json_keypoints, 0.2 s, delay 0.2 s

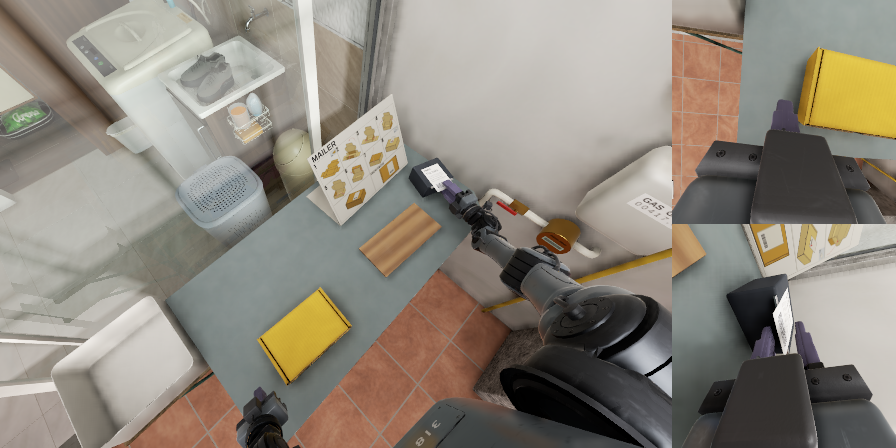R 411 -714 961, 96 -22 -17, 17 -4 99, 32. L 254 160 1021, 50 2 -87, 6 -100 0, 0. Base. Camera 210 -38 1786, 36 -27 -89, -61 -79 0
{"right": {"points": [295.5, -687.4, 981.4, 406.3, -712.6, 935.1, 415.1, -714.5, 986.4]}, "left": {"points": [194.3, 156.9, 1125.2, 254.7, 149.9, 1021.3, 253.6, 169.8, 1021.2]}, "base": [0.0, 0.0, 0.000]}

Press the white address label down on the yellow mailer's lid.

{"right": {"points": [296.0, -687.8, 981.6, 409.6, -713.6, 951.3, 413.0, -714.3, 971.1]}, "left": {"points": [195.0, 157.2, 1125.4, 255.6, 150.0, 1021.5, 254.5, 170.2, 1021.4]}}
